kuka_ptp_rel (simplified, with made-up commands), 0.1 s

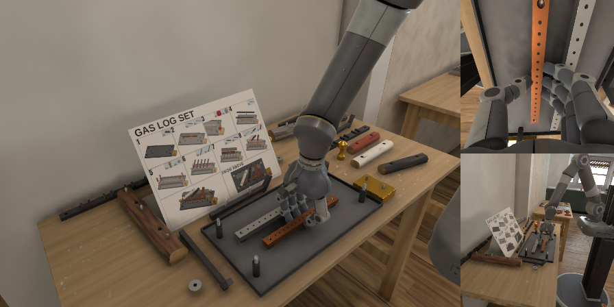R joints -15 27 0 132 -9 20 23, 447 102 38, 6 -1 -100, 99 -15 6, 15, tips 0 -21 174, 30 17 178, 0 17 178, -30 18 177. Torso joints 756. Base. Camera 114 653 644, 62 -57 -54, -70 -71 -6

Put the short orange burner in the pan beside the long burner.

GRIP(1.7)
SET_thumb({thumb_x 0.0, thumb_y -13.6, thumb_z 6.0})
SET_index({index_x 0.0, index_y 8.0, index_z 3.0})
SET_middle({middle_x 0.0, middle_y 8.5, middle_z 3.0})
SET_ring({ring_x 0.0, ring_y 8.0, ring_z 3.0})
